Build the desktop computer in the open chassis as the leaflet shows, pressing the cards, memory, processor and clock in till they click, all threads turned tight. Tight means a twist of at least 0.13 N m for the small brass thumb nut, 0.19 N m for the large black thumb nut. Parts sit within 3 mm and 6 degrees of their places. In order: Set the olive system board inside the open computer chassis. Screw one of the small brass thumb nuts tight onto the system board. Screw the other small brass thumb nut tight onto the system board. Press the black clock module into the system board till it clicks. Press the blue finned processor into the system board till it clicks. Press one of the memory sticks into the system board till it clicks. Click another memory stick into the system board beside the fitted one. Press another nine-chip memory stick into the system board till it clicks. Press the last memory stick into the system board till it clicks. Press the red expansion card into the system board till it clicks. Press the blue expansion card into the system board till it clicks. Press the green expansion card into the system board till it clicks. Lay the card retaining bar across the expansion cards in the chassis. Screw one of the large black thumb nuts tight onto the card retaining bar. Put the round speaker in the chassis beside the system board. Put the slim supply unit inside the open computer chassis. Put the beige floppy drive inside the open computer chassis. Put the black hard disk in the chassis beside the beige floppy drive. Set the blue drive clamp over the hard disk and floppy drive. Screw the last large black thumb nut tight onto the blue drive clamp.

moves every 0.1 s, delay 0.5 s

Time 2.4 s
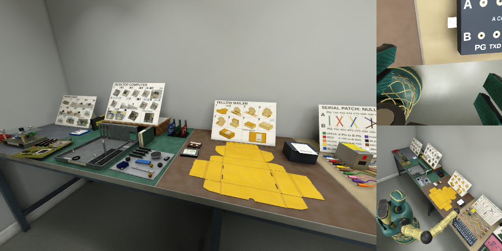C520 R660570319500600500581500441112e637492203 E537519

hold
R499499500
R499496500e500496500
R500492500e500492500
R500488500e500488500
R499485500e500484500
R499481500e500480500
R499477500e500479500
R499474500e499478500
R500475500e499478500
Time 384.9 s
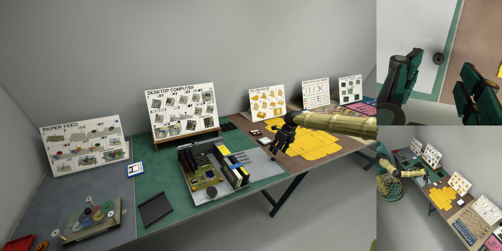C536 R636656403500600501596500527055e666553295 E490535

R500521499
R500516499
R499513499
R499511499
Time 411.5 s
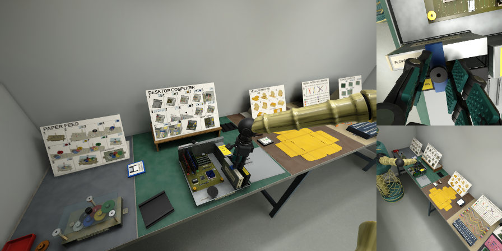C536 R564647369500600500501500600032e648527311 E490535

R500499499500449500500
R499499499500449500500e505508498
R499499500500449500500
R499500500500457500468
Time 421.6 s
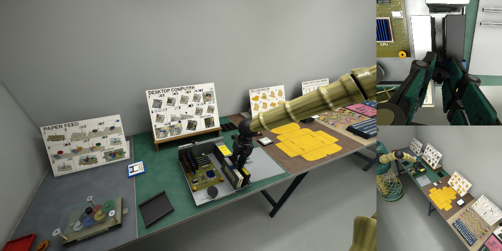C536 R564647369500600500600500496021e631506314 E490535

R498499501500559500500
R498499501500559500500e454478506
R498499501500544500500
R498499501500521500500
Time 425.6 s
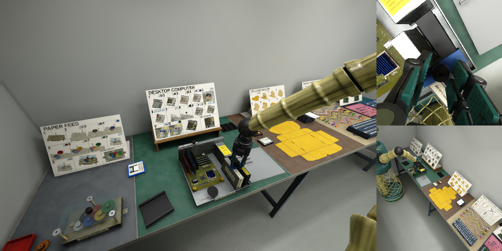C536 R564647370500600499587500450033e623499315 E490535

R499489500
R499494500
hold
hold
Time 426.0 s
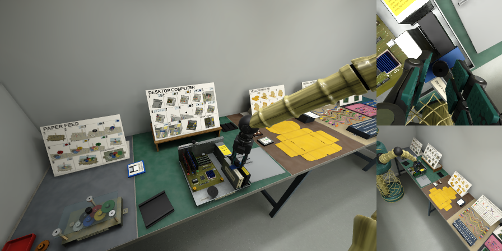C536 R564642369500600499587500450033e625499313 E490535

hold
hold
R500500500
hold
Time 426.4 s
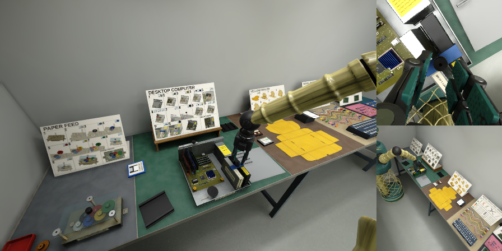C536 R564638369500600499587500450033e626497309 E490535

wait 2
R500495500500500500540
R500489500500500500540
R499479499500500500540e506495487
R499469499500500500529e509492480
R499460499e509489476
R499456499e508489474
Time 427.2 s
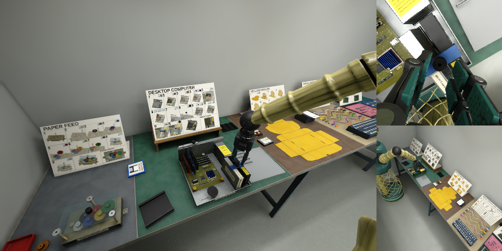C536 R564638369500600499587500450033e626497309 E490535

R499459500e506490476
R499465500e505492481
R500476500e503495488
R500486500
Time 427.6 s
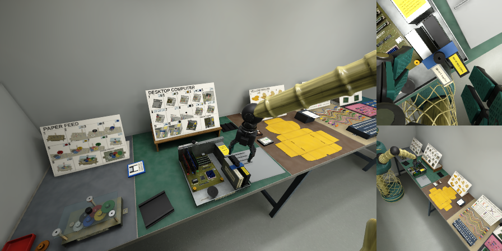C536 R564627369500600499587500450080e628494303 E490535

R499494500
hold
hold
R500500500
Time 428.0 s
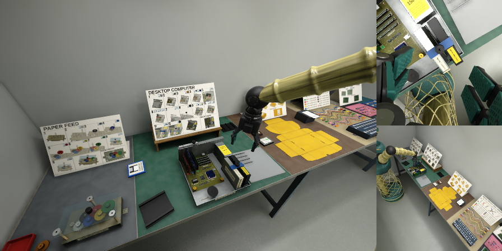C536 R564611369500600500587500450080e632490293 E490535

hold
hold
hold
hold
hold
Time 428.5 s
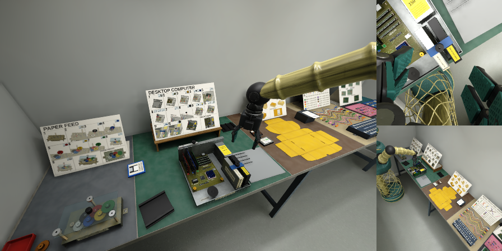C536 R564608369500600499587500450080e632489291 E490535

hold
hold
hold
hold
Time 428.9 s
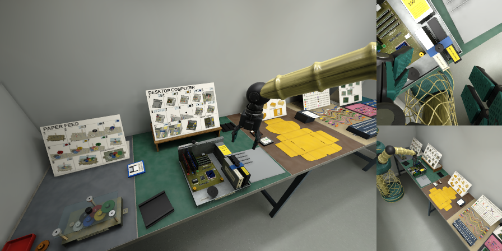C536 R564608369500600499587500450080e632489291 E490535

hold
hold
hold
hold
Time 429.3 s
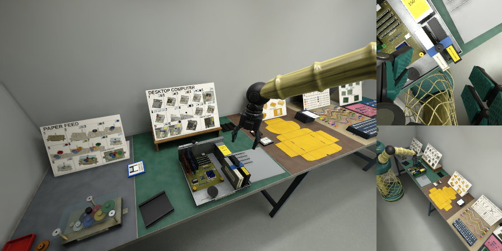C536 R564608369500600499587500450080e632489291 E490535

done
